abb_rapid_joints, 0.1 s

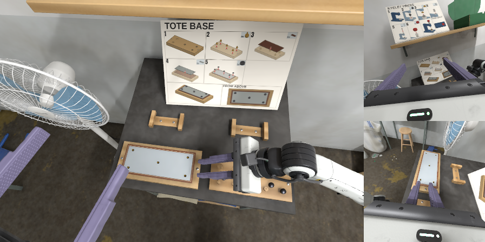R joints 40 40 -41 117 -110 67 -12, 474 -42 93, 30 68 -67, 91 -41 0, 28. L joints 44 36 2 133 -113 73 8, 488 148 424, 75 -66 -7, -66 -75 -7, 128. Torso joints 370. Base. Camera 364 10 691, 42 -6 -90, -31 -95 -8
T_ROB_R: MoveAbsJ [39.5,40.1,-40.9,116.9,-110.4,67.1,-12.0], vmax, fine, tool0;
T_ROB_R: g_MoveTo 28.5;
T_ROB_L: MoveAbsJ [43.7,36.1,2.0,133.5,-113.0,73.3,8.2], vmax, fine, tool0;
T_ROB_L: g_MoveTo 128.0;
Set_torso [369.6];
Set_base [0.0,0.0,0.0];

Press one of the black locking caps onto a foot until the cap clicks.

T_ROB_R: MoveAbsJ [33.6,48.7,-36.9,120.7,-103.9,64.3,-17.8], vmax, fine, tool0;
T_ROB_L: MoveAbsJ [43.8,36.1,1.9,133.5,-113.1,73.4,8.3], vmax, fine, tool0;
Set_base [-0.1,0.0,0.0];
